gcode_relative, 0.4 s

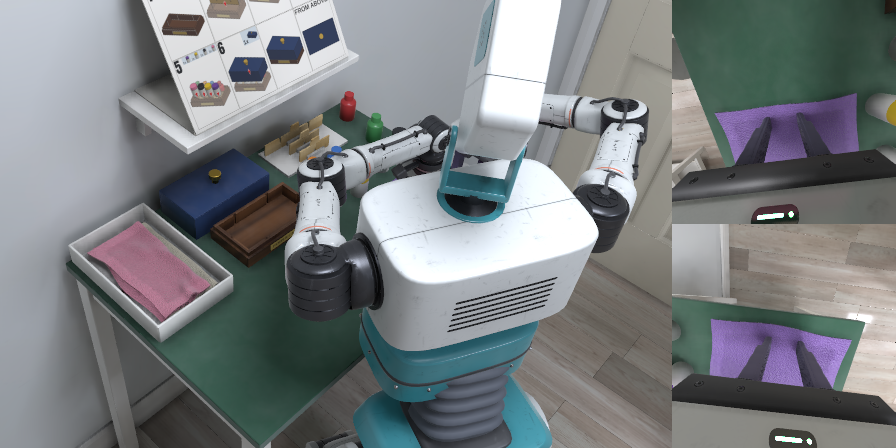R 514 -319 16, 0 0 -100, -90 -43 0, 46. L 431 -150 16, 0 0 -100, 90 43 0, 47. Base. Camera -600 527 1194, 65 -30 -70, -35 -93 8

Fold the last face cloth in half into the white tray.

T1 G91 G1 X0.0 Y0.0 Z0.0 A-0.1 B-0.1 C0.0 S36.2
T2 G91 G1 X-0.1 Y0.0 Z-0.4 A0.0 B-0.1 C0.0 S37.4
